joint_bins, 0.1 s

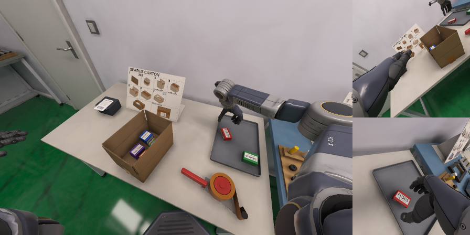R joints 38 88 -100 72 64 -94 120, 567 -311 903, 1 12 -99, 10 -99 -12, 69, tips 15 5 125, 22 88 126, 4 89 125, -13 89 122, -27 91 109. L joints 102 59 -32 87 100 -114 -52, 279 501 1061, 21 -15 -97, -79 55 -26, 30, tips 56 -104 74, 27 -144 97, 4 -153 102, -18 -145 97, -40 -123 85. Torso joints 563. Base. Head -3 47. Camera 112 -3 1424, 68 -4 -73, -5 -100 0

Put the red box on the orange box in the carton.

129 124 127 123 127 131 126 183 128 128 128 128 128 128 128 128 128 128 128 128 128 128 128 128 128 128 128 128 128 128 79 128 128 128 128 128 128 128 128 128 128 128 128 128 128 128 128 128 128 128 128 128
